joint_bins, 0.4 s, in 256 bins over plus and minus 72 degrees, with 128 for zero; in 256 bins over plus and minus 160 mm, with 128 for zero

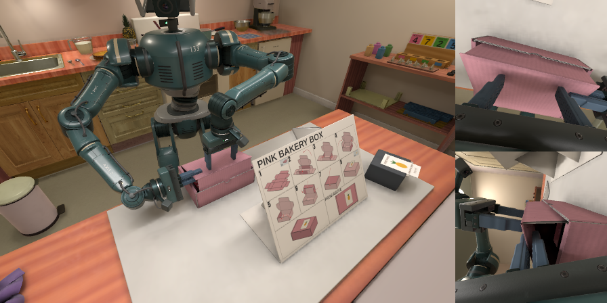R joints 72 30 -108 62 11 70 -52, 493 -32 923, -20 98 -1, 32 6 -95, 6. L joints 94 19 -98 83 -81 84 77, 483 50 949, -8 -2 -100, 24 -97 0, 85. Torso joints 399. Base. Camera 1026 -99 1426, -75 24 -61, 31 95 -1

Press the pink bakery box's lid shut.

128 129 128 129 128 127 127 80 128 128 128 128 128 128 128 197 128 128 128 128
